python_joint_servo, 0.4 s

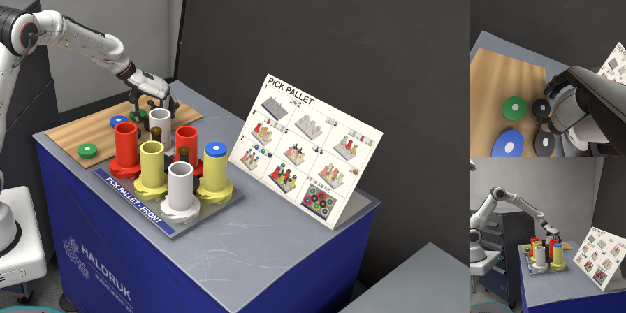R joints -44 30 94 -59 47 71, 611 399 58, 0 0 -100, 99 -14 0, 66, tips 21 23 177, 34 110 178, 9 110 178, -14 57 94, -30 56 84. Torso joints 462. Base. Camera 166 -1123 1053, 36 72 -59, 91 -41 6
arm.servo_j([-0.760, 0.526, 1.643, -1.023, 0.821, 1.243])
arm.gripper.move(0.066)
arm.move_thumb(0.021, 0.023, 0.177)
arm.move_index(0.034, 0.110, 0.178)
arm.move_middle(0.009, 0.110, 0.178)
arm.move_ring(-0.014, 0.057, 0.094)
arm.move_little(-0.030, 0.056, 0.084)
torso.move(0.462)
base.move(0.000, 0.000, 0.000)

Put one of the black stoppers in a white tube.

arm.servo_j([-0.759, 0.555, 1.658, -1.054, 0.785, 1.305])
arm.gripper.move(0.053)
arm.move_thumb(0.021, 0.029, 0.177)
arm.move_index(0.034, 0.102, 0.178)
arm.move_middle(0.009, 0.102, 0.178)
